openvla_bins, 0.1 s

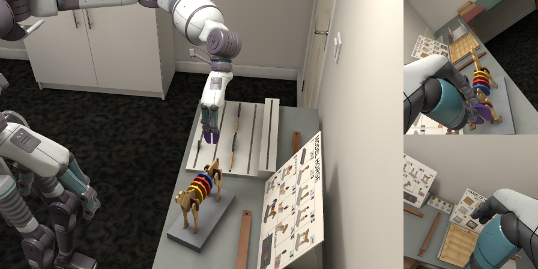R -269 115 824, 2 76 65, 95 18 -24, 119, tips 21 -14 152, 30 130 154, 6 130 155. L 30 -30 1383, 1 78 62, 16 -61 77, 0, tips 21 -48 153, 33 -68 155, 7 -68 154. Base. Camera 1152, -2 -76 -65

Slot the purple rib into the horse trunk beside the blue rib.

128 128 128 128 128 128 255 128 128 128 128 128 128 128 128 128 126 136 113 129 141 139 1 128 128 128 128 129 128 128 128 128 128 128 128
